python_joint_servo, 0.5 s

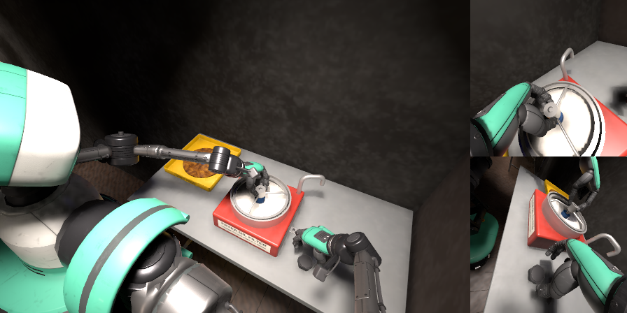R joints 84 98 -107 101 128 -50 -81, 345 -431 80, 0 0 -100, 49 87 0, 63, tips 15 8 125, 24 86 126, 7 86 126, -10 41 66, -21 39 60. L joints 65 -1 -79 86 29 -74 78, 449 -219 148, -4 -26 -96, -98 19 -2, 24, tips 16 -30 124, 24 -69 126, 6 -67 125, -10 -43 56, -22 -42 51. Torso joints 323. Base. Camera -40 -416 804, 63 37 -69, 48 -87 -2
right.servo_j([1.470, 1.717, -1.870, 1.755, 2.227, -0.879, -1.414])
right.gripper.move(0.063)
right.move_thumb(0.015, 0.008, 0.125)
right.move_index(0.024, 0.086, 0.126)
right.move_middle(0.007, 0.086, 0.126)
right.move_ring(-0.010, 0.041, 0.066)
right.move_little(-0.021, 0.039, 0.060)
left.servo_j([1.140, -0.020, -1.371, 1.503, 0.505, -1.290, 1.368])
left.gripper.move(0.024)
left.move_thumb(0.016, -0.030, 0.124)
left.move_index(0.024, -0.069, 0.126)
left.move_middle(0.006, -0.067, 0.125)
left.move_ring(-0.010, -0.043, 0.056)
left.move_little(-0.022, -0.042, 0.051)
torso.move(0.323)
base.move(0.000, 0.000, 0.000)

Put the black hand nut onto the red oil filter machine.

right.servo_j([1.403, 1.615, -1.962, 1.649, 2.354, -0.768, -1.569])
right.gripper.move(0.038)
right.move_thumb(0.016, 0.021, 0.124)
right.move_index(0.024, 0.080, 0.125)
right.move_middle(0.006, 0.078, 0.125)
right.move_ring(-0.010, 0.040, 0.065)
right.move_little(-0.021, 0.039, 0.058)
left.servo_j([1.124, -0.013, -1.402, 1.488, 0.489, -1.252, 1.385])
left.gripper.move(0.010)
left.move_thumb(0.016, -0.032, 0.123)
left.move_index(0.024, -0.068, 0.125)
left.move_middle(0.006, -0.066, 0.125)
left.move_ring(-0.011, -0.043, 0.056)
left.move_little(-0.021, -0.042, 0.051)
